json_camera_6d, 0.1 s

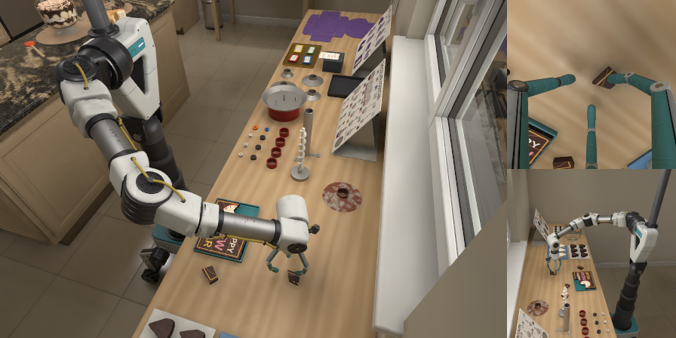R 110 312 1027, 4 69 73, -17 72 -67, 60, tips 0 -36 199, 31 18 200, -31 18 200. Base. Camera 1002, -5 -69 -72
{"arm": {"position": [0.110, 0.312, 1.027], "rotation": [0.985, 0.098, -0.143, -0.170, 0.722, -0.671], "gripper": 0.060, "thumb": [0.000, -0.036, 0.199], "index": [0.031, 0.018, 0.200], "middle": [-0.031, 0.018, 0.200]}, "base": [0.000, 0.000, 0.000]}

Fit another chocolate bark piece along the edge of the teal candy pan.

{"arm": {"position": [0.129, 0.334, 1.010], "rotation": [0.988, 0.068, -0.138, -0.144, 0.720, -0.679], "gripper": 0.060, "thumb": [0.000, -0.036, 0.199], "index": [0.031, 0.018, 0.199], "middle": [-0.032, 0.018, 0.200]}, "base": [0.000, 0.000, 0.000]}
